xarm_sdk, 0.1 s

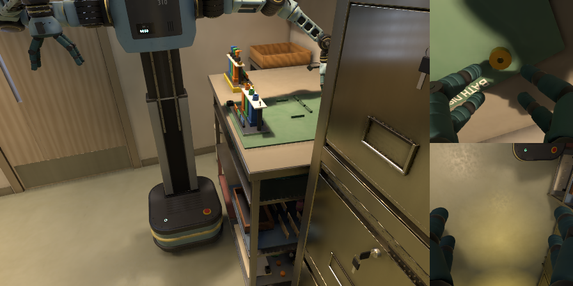R 302 -327 1210, 0 0 -100, 0 100 0, 112, tips 19 -66 131, 19 66 131, -19 66 131, -19 -66 131. L 154 778 920, 12 16 -98, -77 64 1, 40, tips 19 28 131, 19 -28 131, -19 -28 131, -19 28 131. Base. Camera 1253 -18 1402, -84 16 -52, 22 97 -6
right.set_servo_cartesian([302.4, -327.4, 1209.8, -179.9, -0.1, 180.0])
right.set_gripper_position(850)
right.move_thumb(18.6, -65.8, 131.2)
right.move_index(18.6, 65.7, 131.2)
right.move_middle(-18.6, 65.7, 131.2)
right.move_ring(-18.6, -65.7, 131.2)
left.set_servo_cartesian([154.3, 777.7, 919.7, 179.2, 11.4, -129.7])
left.set_gripper_position(303)
left.move_thumb(18.8, 28.0, 130.5)
left.move_index(18.6, -28.0, 131.0)
left.move_middle(-18.6, -27.6, 130.7)
left.move_ring(-18.6, 27.7, 130.9)
base.move(0.0, 0.0, 0.0)

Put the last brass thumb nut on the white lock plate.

right.set_servo_cartesian([302.5, -327.6, 1209.6, -180.0, -0.1, 180.0])
left.set_servo_cartesian([153.0, 784.4, 913.7, 180.1, 12.0, -124.5])
left.set_gripper_position(305)
left.move_thumb(18.8, 28.1, 130.5)
left.move_index(18.6, -28.3, 131.0)
left.move_middle(-18.6, -27.8, 130.7)
base.move(0.2, -0.1, 0.0)
